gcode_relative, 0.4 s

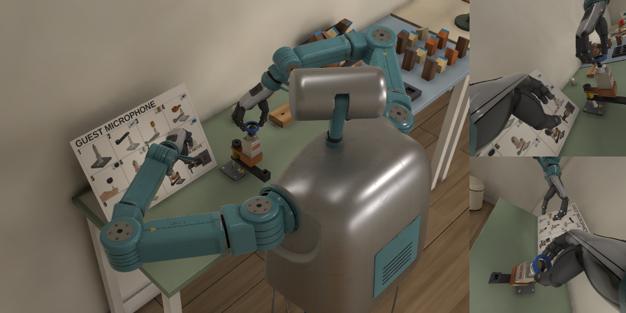R 457 -110 237, -1 0 -100, 50 86 0, 38, tips 15 20 124, 23 73 125, 6 72 125. L 507 98 223, 9 -45 -89, -75 56 -36, 37, tips 15 -20 125, 24 -73 125, 6 -73 125. Base. Camera -507 873 1379, 53 -50 -68, -69 -72 0

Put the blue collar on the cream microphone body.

T1 G91 G1 X0.1 Y0.1 Z-9.8 A0.0 B0.0 C0.0 S23.0
T1 M100 (thumb) -0.9 -0.1 0.0
T2 G91 G1 X0.0 Y0.0 Z0.0 A0.0 B0.0 C0.0 S36.7
